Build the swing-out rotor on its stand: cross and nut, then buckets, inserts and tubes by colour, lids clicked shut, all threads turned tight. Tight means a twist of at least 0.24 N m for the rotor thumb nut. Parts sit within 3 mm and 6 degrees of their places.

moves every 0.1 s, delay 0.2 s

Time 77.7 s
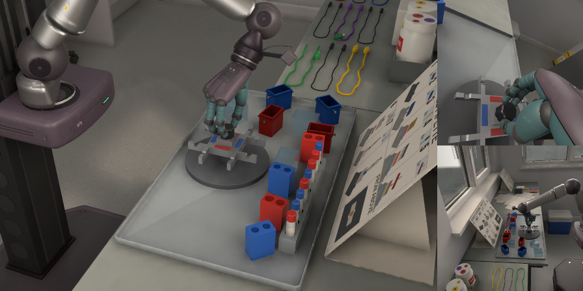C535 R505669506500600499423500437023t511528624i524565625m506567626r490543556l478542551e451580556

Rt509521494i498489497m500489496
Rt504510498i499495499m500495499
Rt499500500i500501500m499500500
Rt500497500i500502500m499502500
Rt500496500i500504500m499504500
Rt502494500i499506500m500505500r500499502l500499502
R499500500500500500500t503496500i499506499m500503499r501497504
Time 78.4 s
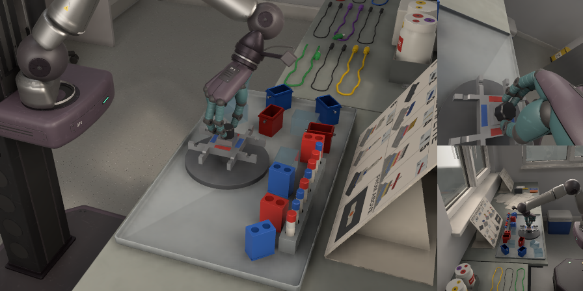C535 R505669506500600500422500437028t511525624i525568626m506570626r490543556l478542551e451580556

Ri499503499r500498506l501498506
Ri500501500r500499504l501499503
Rt502500500l501497504
Rr500500502l501499503
R498499499500488500500r500500502
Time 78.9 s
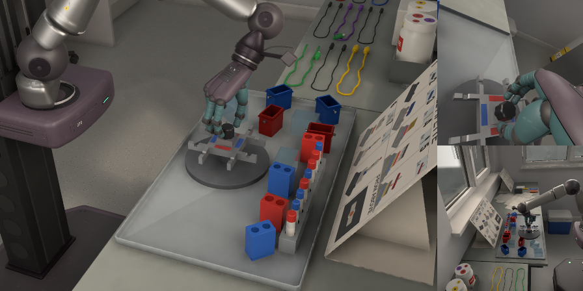C535 R505669506500600500422500438036t514521624i524573625m506573625r490541562l479540556e451580556

R498499499500470500500r500500502
R498499500500453500500r500500502l500500501
R498499500500443500500r500500502l500500501
R498499501500440500500
R498499500500439500500
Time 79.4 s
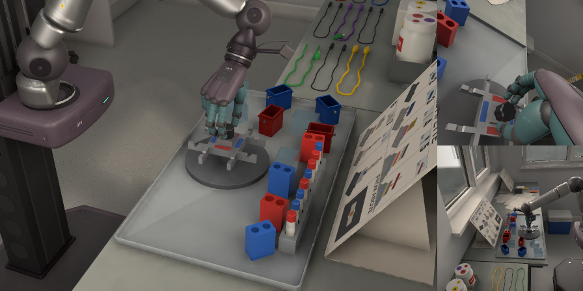C535 R505669506500600500454500411036t515521624i524573625m506573625r490541565l479539559e442574557

R499499501500439500500
R498499500500439500500
R498499500500442500500
R498500500500445500500
R498499500500452499500
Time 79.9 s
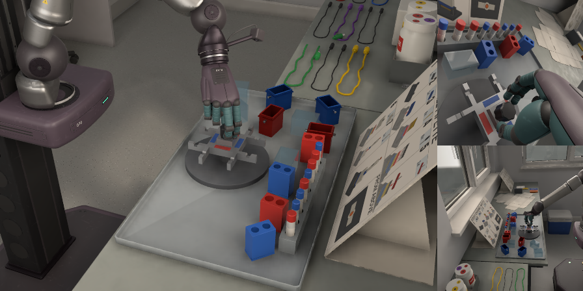C535 R504669506499600500538501407036t515521624i524573625m506573625r490541566l479539559e424565553

R499498499500468499500
hold
hold
hold
hold
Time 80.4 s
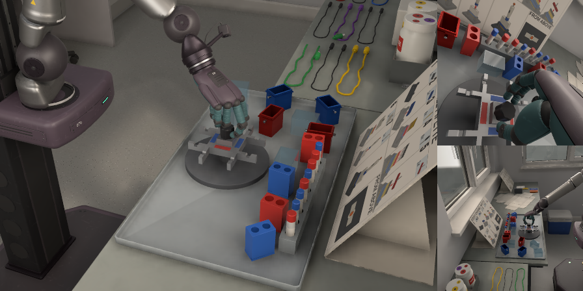C535 R504669506499600500573500432036t515521624i524573625m506573625r490541566l479539559e417563548

Rt500501500i500497500m500498500
Rt500511500i500488500m500489500
R498500499i500488500
Rt500510500i500494499m500490500
Rt501510497i498494498m500496498
Rt503528489i497485494m499488493r500500498l500501498
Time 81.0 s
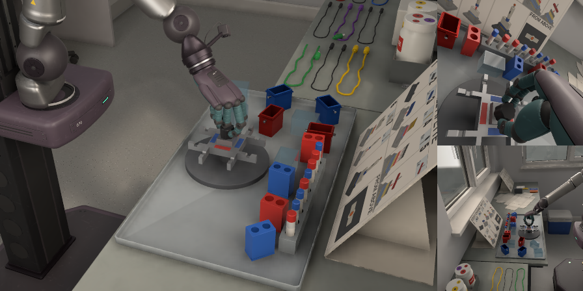C535 R505669506500600500573500432025t515526625i525566626m507566626r490541566l479539559e417563548

Rt505543478i496477491m499480489r500500497l501500497
Rt505544477i496475490m499478489
Rt505544477i496474490m499477489r500500497l501501497
Rr500500497l501500498
Rl500500498
R499500501500499499500r500500497l500500498
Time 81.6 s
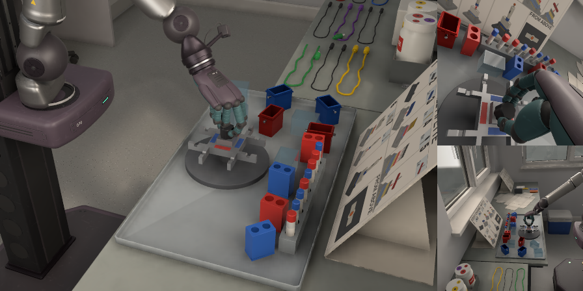C535 R504669506500600500573500432022t517528624i525565626m510566625r490541562l479540556e417563548

hold
R499500501500508500500i494476490r500501497l500501498
R499500501500521500500
R499500500500533500500
R499500500500539500500t507544477r500501498l500501499
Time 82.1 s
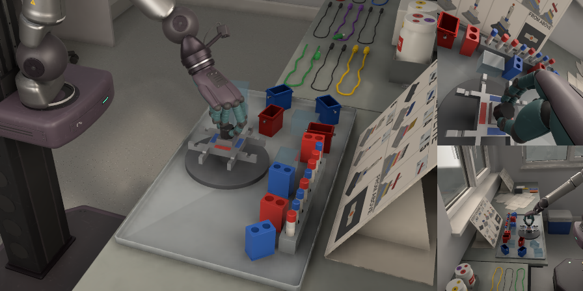C535 R504669506500600500570500429022t515528624i525564626m511566625r490541558l479540553e418564549

R498499499499541500500
R497499498499541500500t514543478i496478491m493475488l500501499
R496499498499533500500t517541479i496480492r499501499
R496499498500521500500
Rt520539481i497482493
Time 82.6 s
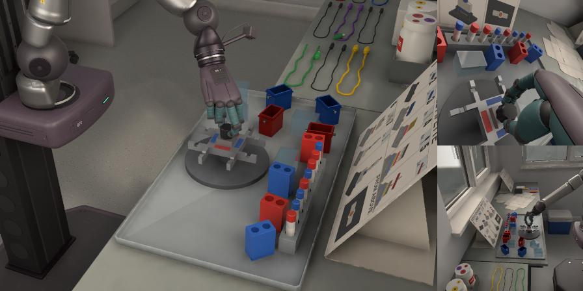C535 R505669506500600500526500403020t506530623i524562625m512567625r490542556l478541551e427566555

Rr500501500
Rt521539481
Rt520538481i495483493m494475488
Rt514526491i496489496m495482493
Rt503506499i499497499m501496499
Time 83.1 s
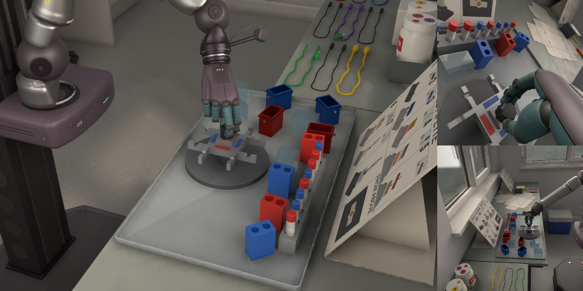C535 R505669506500600500514500401020t508529623i526562625m510567625r490543556l478542551e428567555

Rt499498500i500501500m506503500
Rt499496500i500503500m504505500
Rt500493500i500507500m502507500r500499501l500500501
Rt504490500i500510499m500511500r500498503
Rt506494501i497510500m498504500r500497505l501498505
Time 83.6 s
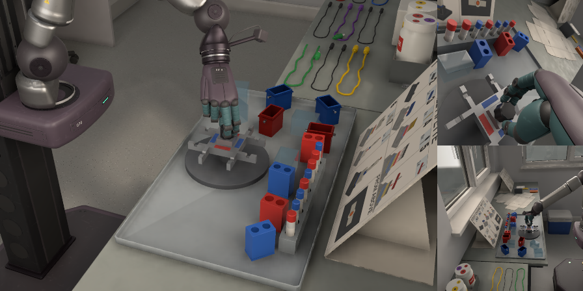C535 R504669506500600500513500401026t507526624i527565626m510569625r490543556l478542551e428567555

Rt506498501i497505500m497500500r500498506l501499503
Ri498500501r500499504l501498506
Rt502501500i499498500m498498500
Rr500500502l500499504
Rr500500502
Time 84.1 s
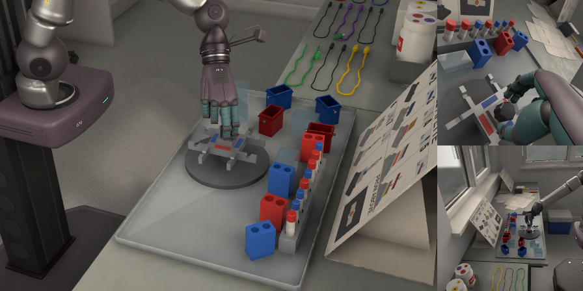C535 R504669506500600500513500401039t514520625i524574626m507574625r490540563l479539557e428567555

Rr500500502
Rr500500502
R499497500
R499490500500499500500
R501483503500498500500
R506480511500497500500
R513483522500495500500
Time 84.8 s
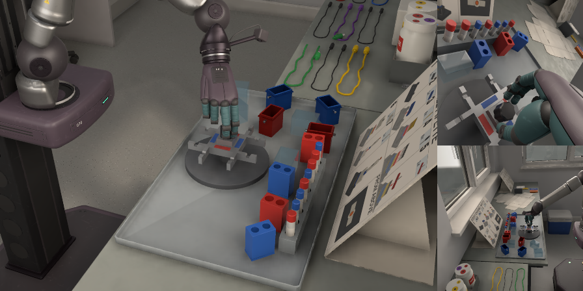C535 R504668506500600500513500401038t514520624i524573625m506574625r490540566l478539560e427566555

R522492535500492500500
R529502545500490500500e513504506
R533509553500488500500
R535511556500488500500
R536512558500488500500
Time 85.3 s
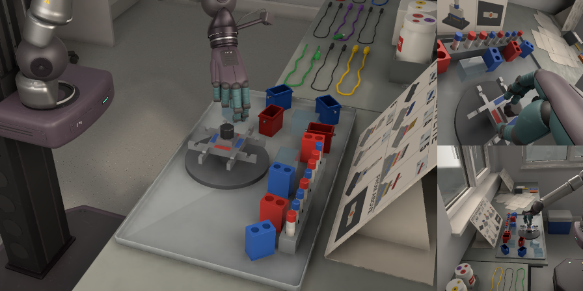C535 R512664518500600500523500403038t514520624i524573625m506574625r490540566l478539560e429567557

R536512558500488500500
R536512557500488499500
R536512557501488499500
R535511555501488499500
R531510550501489500500
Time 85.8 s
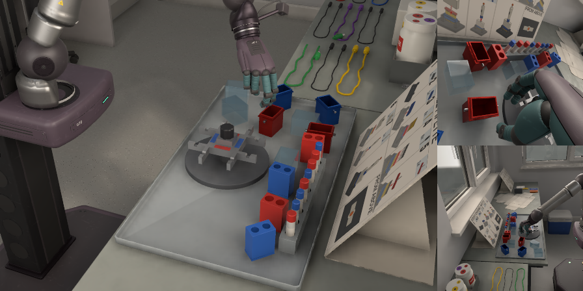C535 R528669541500600499539499408038t514520624i524573625m506574625r490540566l478539560e439573564

R525508541500491500500
R518506529500494500500
R510503517
hold
hold
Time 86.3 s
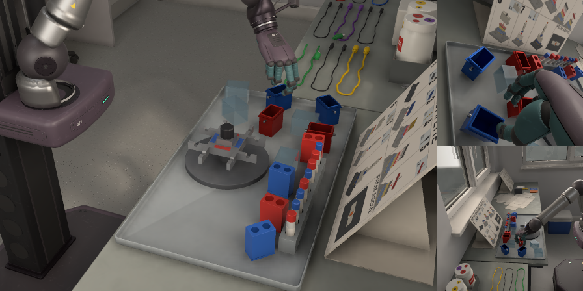C535 R540673559499600499551500414038t514520624i524573625m506574625r490540566l478539560e447579569

hold
hold
hold
hold
R498499498
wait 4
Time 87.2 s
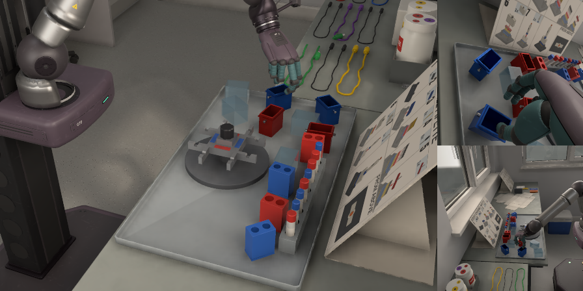C535 R540673560500600500551500414038t514520624i524573625m506574625r490540566l478539560e447579569

Rt501508500i500492500m500491500
R499500500t501512500i500488500m500488500
R499501500t500509500i500492500m500492500
R499502500t501512498i499494499m500495498r500500499l501500499
R500507499t500502500i500498500m500498500r500500501l501500500
R500513499t501511497i499493498m500493498r500500499l501500499
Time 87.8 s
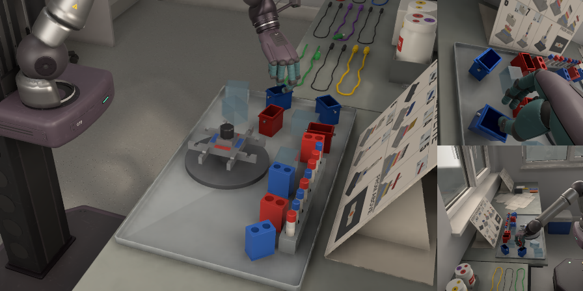C535 R540673560500600500551500414017t515531624i523563625m506563625r490540566l478539560e447579569

R500518499t502524489i498486495m499486494r500501498l500500498
R499519500t500506498i500497499m500497499r500501500l500500499
R498514500t499490503i501506502m500505502r500500501l500500501
Rt499484506i502508503m501508504
R498510501t499484505i501506502m501508505
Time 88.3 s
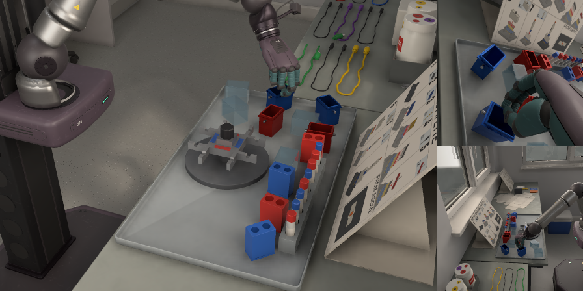C535 R541678559500600499551499414000t516543620i523558624m506556622r490540565l479539558e449581570

Rt500495502i500501501m501511507
Rt500501500i500499500m501512508
Rm501514508
Rm501514509
Rm501514509
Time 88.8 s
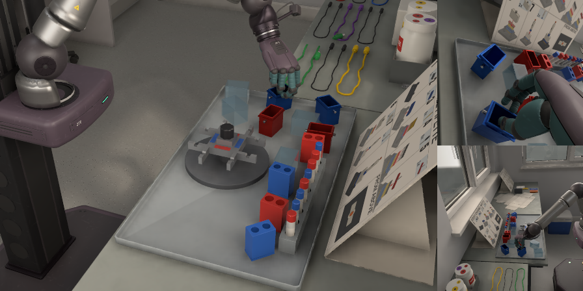C535 R541678559500600499551499414013t515531625i524561626m506557622r490540566l479539560e450581571

R497509502m501514509
Rm501510506
Rm500494497
Rm499491495
Rm499492496
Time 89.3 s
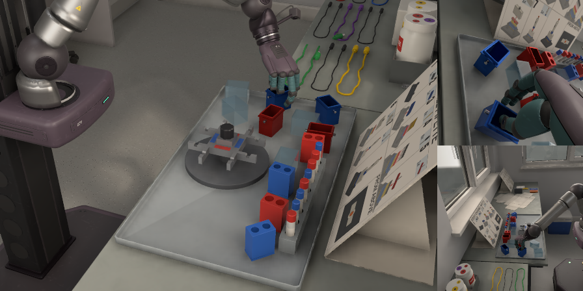C535 R541681560500600499551500414018t515532625i524561626m507570630r490540566l479539560e450582571

Rm500496498
hold
Rm500499499
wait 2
Rt500506500i500494500m500495500
hold
Rt500506500i500494500
Rt500506500i500493500m500495500
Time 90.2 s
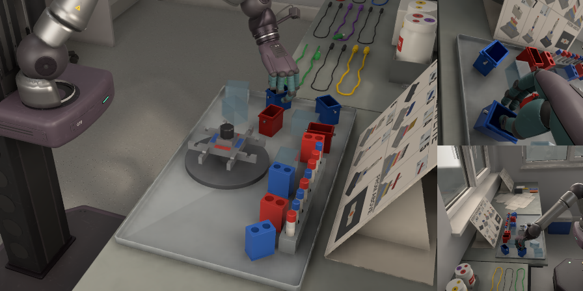C535 R541681560500600500551500414009t515535625i524559626m506559625r490540566l479539560e450581571

Rt500506499m500495500
Rt500501499i499497499m500495500
Rt501507498i498495498m500499499
Rt501513496i498493497m499498498r500500498l500500498
Rt502520493i499494497m499497497r500500497
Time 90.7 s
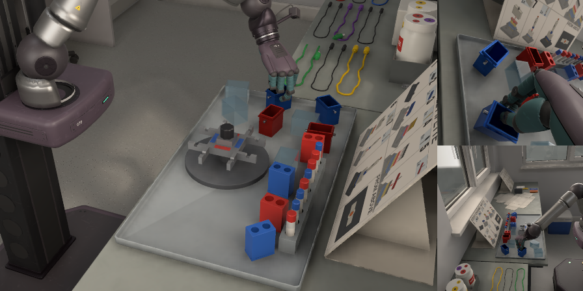C535 R541680560500600500551500414001t515537625i524553626m507553626r490540566l479539560e450581571

Rm499496497l501500497
Rr500500497l501501497
Rt503518494m500495498r500500497
Rl501500498
Rr500500497l500500498
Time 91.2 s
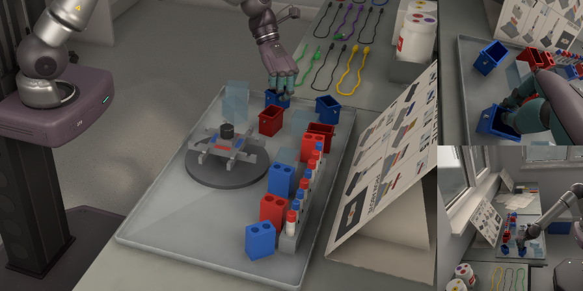C535 R541681560500600500551500414000t514538625i524551626m506553624r490540562l479540556e450581571

R499496499500499499500
R499489499r500501497l500500498
R498477498500496500500
R498462495501492500500t504518493r500501498l500501498
R495452487501488501500
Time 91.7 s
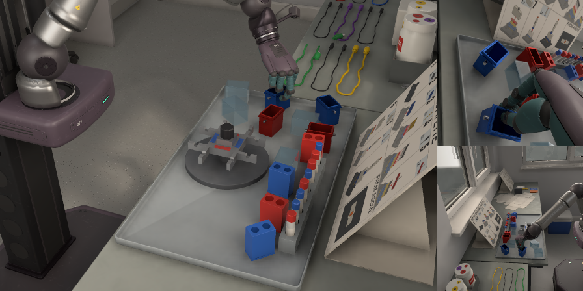C535 R541679560500600500552500414000t513538625i524550625m506553625r490540558l479540553e449580570

R492452474501486501500
R488461460501485501500i499497498r499501499l500501499
R484475447501484501500
R482487439501483501500
R481494435501483501500r500502499
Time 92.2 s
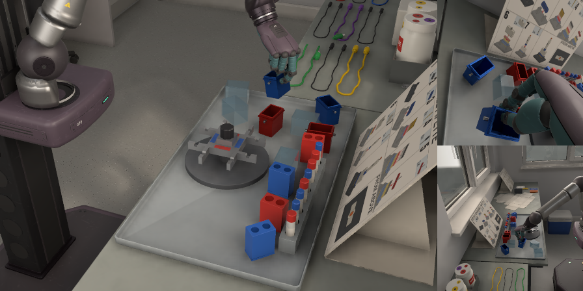C535 R538663551499600501566501425000t514538625i524549625m506553625r490541557l478541551e437571560

R481497434501482501500
R480498434501483501500
R480498434501483501500
R480499434501483501500
R481499436501483501500
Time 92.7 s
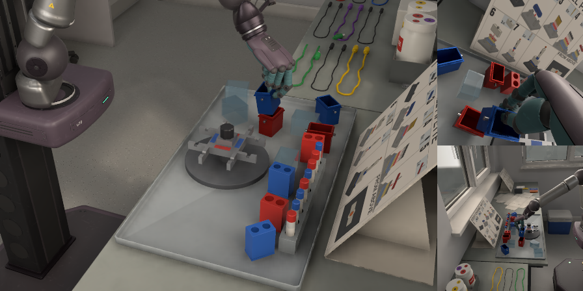C535 R530661525496600502582504443000t514538625i524549625m506553625r490543556l478542551e429567546

R483499442500484501500
R486501452500487500500
R490506468t505519493
R494509482500496500500
R496508493
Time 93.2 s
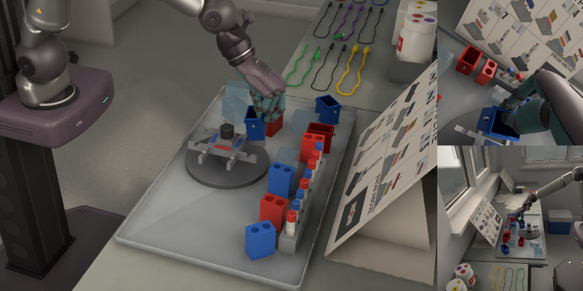C535 R523661501495600502592506462000t514538625i524549625m506553625r490543556l478542551e425567533

hold
hold
hold
hold
hold
R500499500
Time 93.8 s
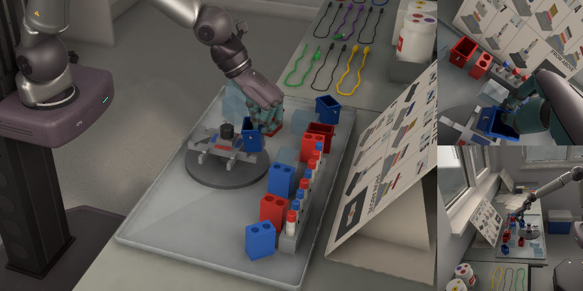C535 R522664499494600502593506464000t514538625i524549625m506553625r490543556l478542551e425568531

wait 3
R500500501500506504500
R501501501500512508500
R502501501500516511500
R502500500500517512500
R501499499500513509500
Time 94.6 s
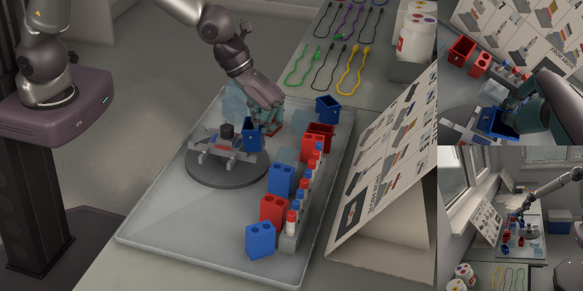C535 R523664499489599503590511457000t514538625i524549625m506553625r490543556l478542551e429569534

hold
hold
hold
hold
R499501500499500500500t506519493i499498499m499494497e501501497
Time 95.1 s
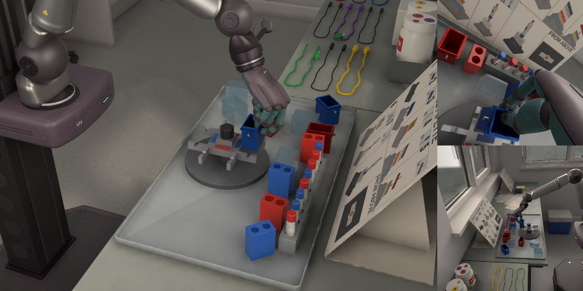C535 R523664499481598505581519445000t514538625i524549625m506553625r490543556l478542551e433570536

R499503499
R499505499499500501500
R499508499
R499513500
R499519500
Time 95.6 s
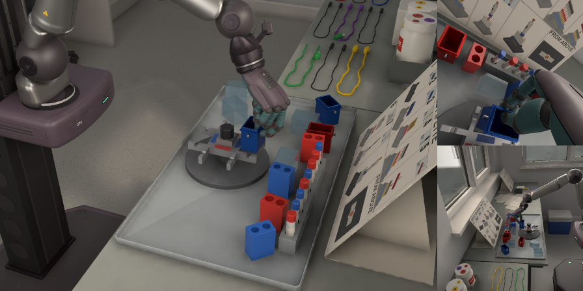C535 R523666499480598504581519445000t514538625i524550626m505553625r490543556l478542551e434570535

R498525499
R497530498
R497528497t502520493m500496498
R497524499
hold
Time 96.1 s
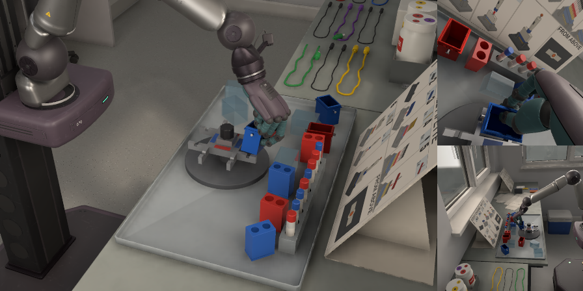C535 R524673499480598504581519445000t516538625i523549625m505553624r490543556l478542551e438572534

hold
hold
R498498500
R498490500
R498480500
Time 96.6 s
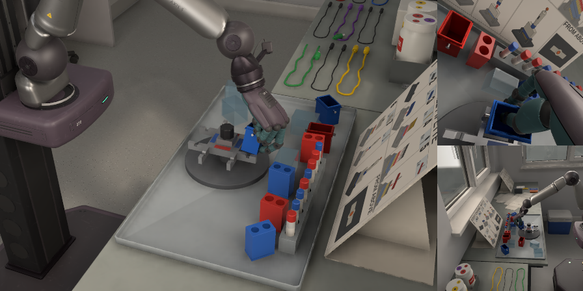C535 R523676499480598504581519445000t515538625i523549625m505553624r490543556l478542551e439573534

R499471499t502519493m500495498
R498468500
R499472500
R499481500
hold
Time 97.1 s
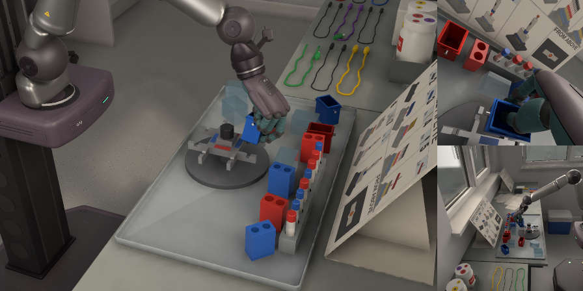C535 R523666499480598504581519445000t515539625i524550626m506554625r490543556l478542551e434571535

hold
hold
hold
R498492499
R496487497501500499500
R490487491502500497500
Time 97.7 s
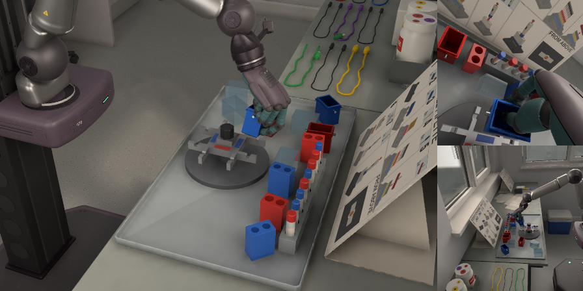C535 R523664499480598504581519445000t515539625i524550626m506554625r490543556l478542551e433570535

R482493484504500495500
R471503473507500492500
R462510464509500490500
R455516457510500488500t501519493i499498499
R452518454511500487500
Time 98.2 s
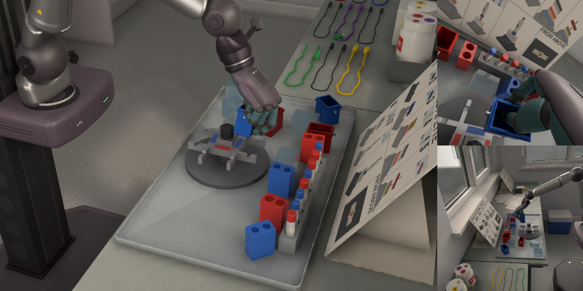C535 R516662492487599510583516446000t515539625i524550626m506554625r490543556l478542551e426568532

R452524454511500487500
R455530457511500488500
R464539466508500491500
R474544476
R485541487
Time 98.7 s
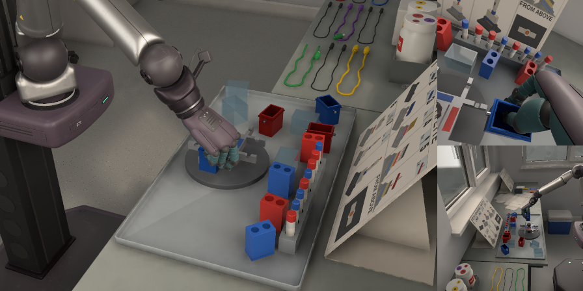C535 R498673475504597525585510448000t514539625i523551626m506554625r490543556l478542551e413569516

R492533494
R497519498
R498509500
hold
hold
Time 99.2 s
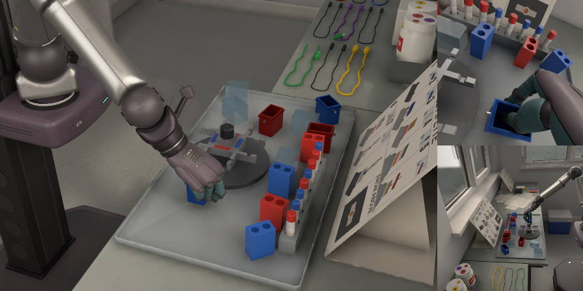C535 R495686471506596526585509448000t514539625i523551626m506554625r490543556l478542551e412575506

hold
R499502501500500501500
R499504501
R499507501
R499507501
hold
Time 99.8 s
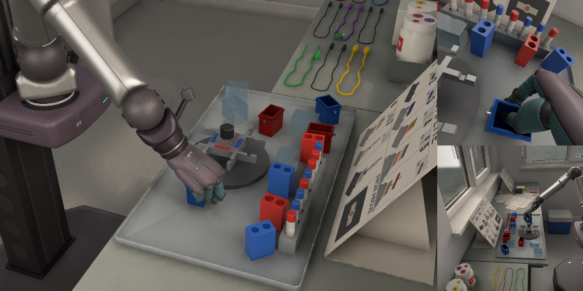C535 R494687472505596526585510448000t514539625i523551626m506554625r490543556l478542551e413575505

hold
hold
Rt501514495m500496499
R499501500t500505499i500499500m500499500
Rt500499500i500501501m500501500
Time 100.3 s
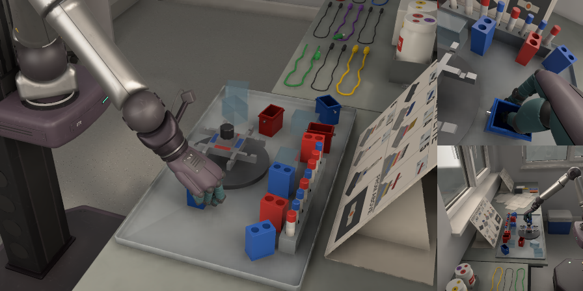C535 R494688472505596526585510448000t514539625i523551626m506554625r490543556l478542551e413575505

Rt500497500i500504501m500503500
Rt500495500i501508502m500505500
Rt500493499i501513500m500510500r500498504l500499504
Rt501495499i500514500m500505500l500499503
Ri500509499m500502500r500498507l501498506
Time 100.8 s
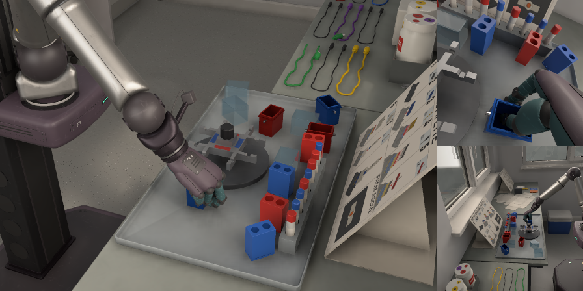C535 R494689472505596526585510448009t514534625i524557627m506560625r490543556l478541551e413576504

Ri500500499r500500504l500500503
Rr500500503l500500503
Rt500501500r500500503l500500502
Rr500500504
R500498501
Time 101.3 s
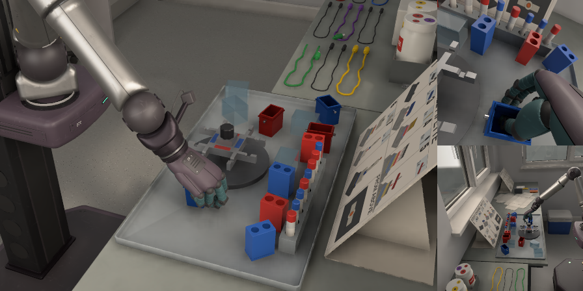C535 R494689472505596526585510448015t515531624i524562626m506562625r490541563l478540557e413576504

R500491501r500499502l501500501
R500482501
R499470500r500499500
R499462501l500499501
R499464501498499501500
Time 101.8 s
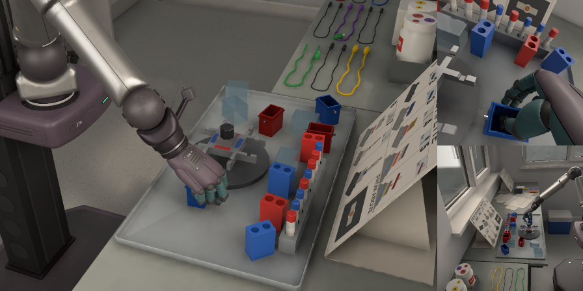C535 R494684472505596526585510448014t515532624i524561626m506562625r490540567l479540559e413574508

R500470501495497501500
R500479502490494501500
R500485502486491501500
R499488504483489501500
R499490504482489501500
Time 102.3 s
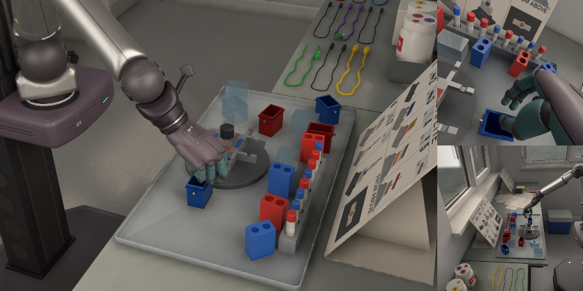C535 R494673472502598517587507452014t515532624i524561626m506562625r490540566l478539560e411569517

R498497503486492501500
R498504502492495500500
hold
R499504500499499500500
hold
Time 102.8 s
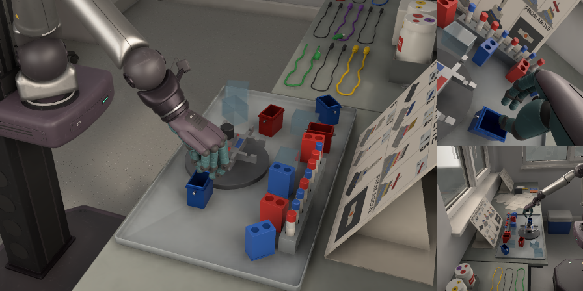C535 R494672472500600501592500461014t515532624i524561626m506562625r490540566l478539560e410567520

hold
hold
R499507501500497500500
R499514502500494499500
R499521502
R499522501500496500500
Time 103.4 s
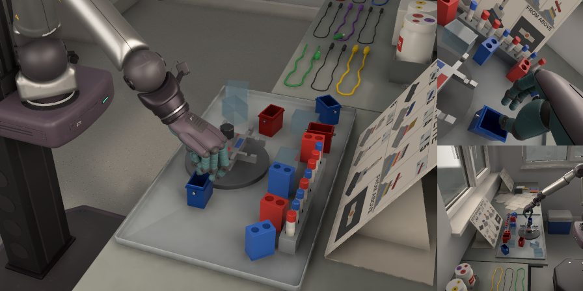C535 R494674472500600500593500463014t515532624i524561626m506562625r490540566l478539560e410568518

R499517501
hold
hold
hold
hold
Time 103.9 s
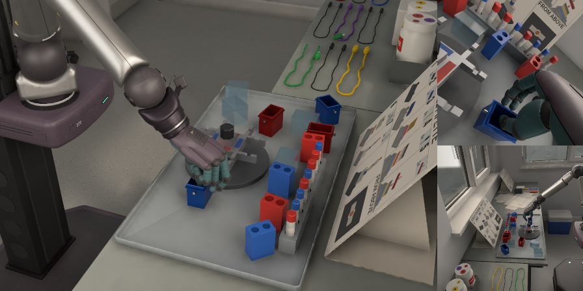C535 R494681472500600500594500467014t515532624i524561626m506562625r490540566l478539560e411570513

Rt500504500i500494499m500496500
hold
Rt500504500i500495500m500496500
Rt500504500i500496500m500496500
Rt500504500i500496500m500496500
Ri500495500m500496500
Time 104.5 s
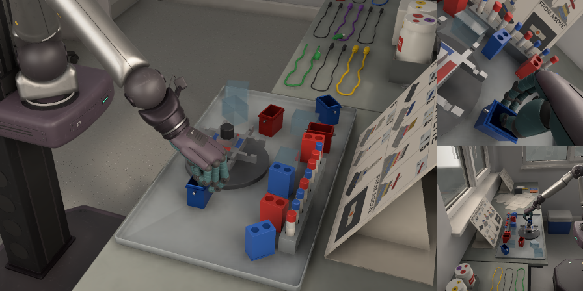C535 R494681472500600500594500467006t515536624i524556625m506557625r490540566l478539560e411570513

Rt499500500i499500500m500496500
Rt500502499i499499499m500500499
Rt501508497i499497498m500498498r500500498l501501499
Rt501514496i499494498m500496498r500500497l501500497
Rt501514495i499493498m500494498
